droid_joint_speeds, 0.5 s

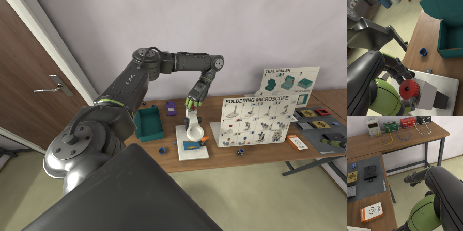R joints 41 24 -25 99 -5 -93 107, 633 -281 272, 66 17 -73, 25 -97 0, 96, tips 15 -11 123, 23 103 125, 7 105 125, -10 40 66, -21 39 59. L joints 94 36 -103 67 117 -112 -145, 467 274 235, 0 0 -100, 100 4 0, 29, tips 15 -25 124, 24 -69 125, 6 -69 125, -10 -43 56, -22 -41 51. Torso joints 464. Base. Head 43 50. Camera 81 54 669, 47 44 -76, 68 -74 0

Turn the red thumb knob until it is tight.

[0.00, 0.00, 0.00, 0.00, 0.00, 0.00, 0.00, 0.00, 0.000, 0.000, 0.000, 0.000, 0.000, 0.000, 0.000, 0.000, 0.000, 0.000, 0.000, 0.000, 0.000, 0.000, 0.000, -0.01, 0.01, 0.02, -0.01, 0.02, 0.02, 0.06, 0.56, 0.005, 0.045, 0.008, 0.002, -0.029, 0.003, 0.000, -0.029, 0.005, 0.000, -0.001, 0.003, 0.000, 0.001, 0.003, 0.000, 0.000, 0.000, 0.000, 0.00, 0.00]
